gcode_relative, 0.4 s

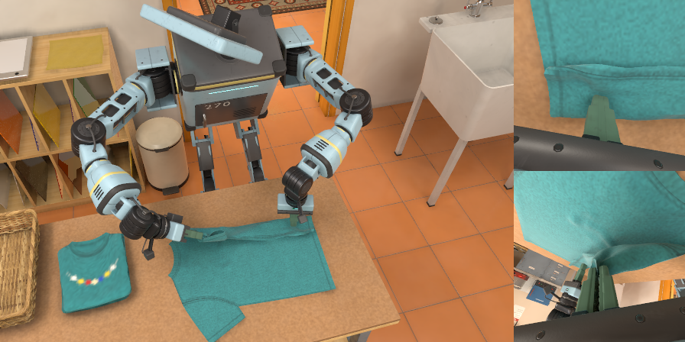R 591 -217 911, -7 73 -68, -72 -51 -47, 3. L 558 101 816, 0 0 -100, -31 -95 0, 0. Base. Camera 1370 -240 2048, -64 17 -75, 26 97 0

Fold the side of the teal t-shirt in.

T1 G91 G1 X12.0 Y-1.6 Z-13.9 A-0.8 B7.9 C-4.6 S0.5
